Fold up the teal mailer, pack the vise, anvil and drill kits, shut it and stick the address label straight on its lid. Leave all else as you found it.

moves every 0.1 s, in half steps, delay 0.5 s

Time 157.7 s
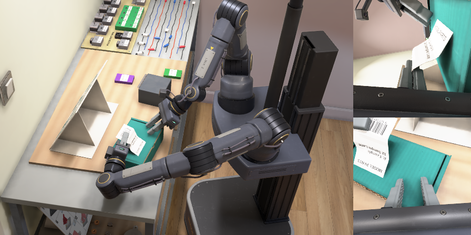C542 R491811580430570486480499598030e562707624 L473799560515495599474596509000e535771508

L517484493494500485500
L522494490497500490500
L521502493
L518504495499500498500
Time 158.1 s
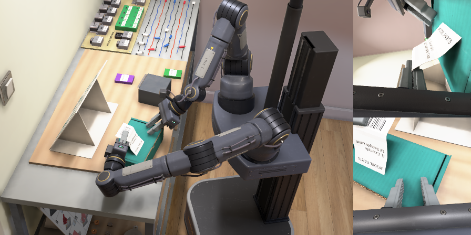C542 R491811580430570486480499598030e562707624 L472797560515496599478597507000e535768508

L511502499
hold
hold
hold
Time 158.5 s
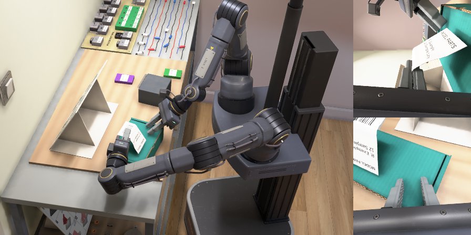C542 R491811580430570486480499598030e562707624 L475793559515498599489599504000e538764506

L501506502500502500500
L503514501
L504518502500502500500
L501514502
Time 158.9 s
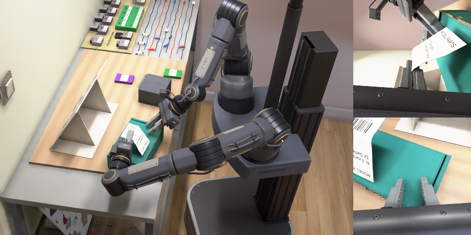C542 R491811580430570486480499598030e562707624 L477794557515498599490599503000e540762505

L493514504502500508500
L488514507504500516500
L484516509506500519500
L482516508506500522500
L484520509507500524500
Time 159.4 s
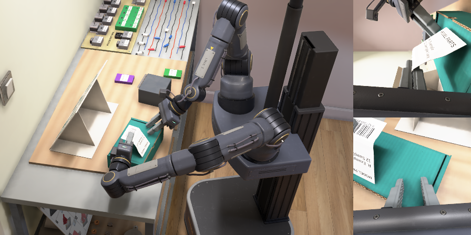C542 R491811580430570486480499598030e562707624 L478797557516498599490599504000e539764505

L488522507508500523500
L491524505508500523500
L495524503506500522500
L499522503503500514500
